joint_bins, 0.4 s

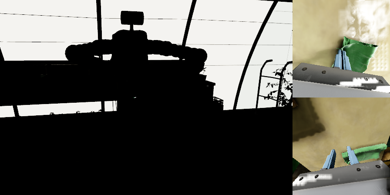R joints 85 29 -101 73 98 -67 -45, 945 -110 928, 1 21 -98, -100 4 0, 36. L joints 84 25 -112 71 98 -61 -136, 922 112 816, -1 -11 -99, 0 -99 11, 2. Torso joints 755. Base. Camera 2051 -315 1282, -95 22 -23, 22 97 1

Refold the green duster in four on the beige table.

128 128 128 129 128 128 128 83 134 127 128 132 126 120 134 0 128 128 128 128
